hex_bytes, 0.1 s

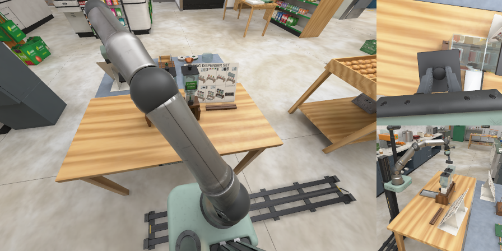R -296 321 571, -9 96 27, 93 -2 38, 24. Base. Camera 741, 0 80 60, 100 0 0

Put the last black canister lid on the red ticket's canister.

87A8FD82C7D28228BBFFF800800800
